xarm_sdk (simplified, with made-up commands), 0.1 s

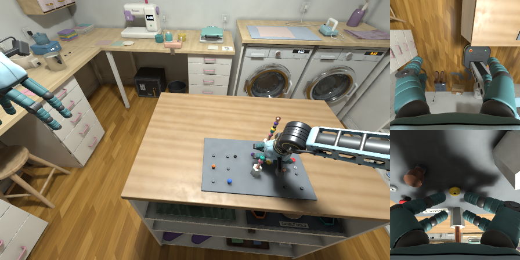R 543 -241 16, 37 -3 -93, 9 100 0, 26, tips 19 -21 109, 19 21 109, -19 21 109, -19 -20 109. L 375 380 323, 0 0 -100, 0 -100 0, 112, tips 19 66 131, 19 -66 131, -19 -66 131, -19 66 131. Base. Camera 134 8 564, 69 6 -72, 9 -100 0
right.set_servo_cartesian([542.6, -241.5, 16.1, -180.0, 22.0, 175.0])
right.set_gripper_position(197)
right.move_thumb(18.6, -21.2, 108.9)
right.move_index(18.6, 20.9, 109.0)
right.move_middle(-18.6, 20.9, 109.1)
right.move_ring(-18.6, -20.5, 108.6)
left.set_servo_cartesian([375.1, 380.4, 322.7, 179.9, 0.1, 0.0])
left.set_gripper_position(850)
left.move_thumb(18.6, 66.1, 131.1)
left.move_index(18.6, -66.1, 131.0)
left.move_middle(-18.6, -66.1, 131.0)
left.move_ring(-18.6, 66.1, 131.0)
base.move(0.0, 0.0, 0.0)

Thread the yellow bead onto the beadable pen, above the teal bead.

right.set_servo_cartesian([542.6, -241.6, 10.2, -180.0, 22.0, 175.0])
right.set_gripper_position(199)
right.move_thumb(18.6, -21.5, 109.1)
right.move_index(18.6, 20.9, 109.1)
right.move_middle(-18.6, 21.0, 109.5)
right.move_ring(-18.6, -20.5, 108.5)
